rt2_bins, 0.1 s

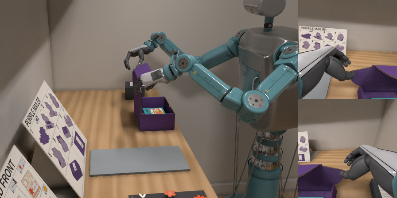R 656 -246 221, 22 67 -71, 95 -31 0, 28, tips 15 25 124, 21 68 125, 4 68 125. L 655 137 220, 22 -67 -71, -95 -31 0, 28, tips 15 -25 124, 21 -68 126, 4 -68 126. Base. Camera 826 1451 627, -14 -94 -32, -99 14 2

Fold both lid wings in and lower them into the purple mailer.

0 128 134 122 128 128 128 180 128 128 128 128 128 128 128 128 128 129 121 122 128 128 128 181 128 128 128 128 128 128 128 128 128 128 128 128
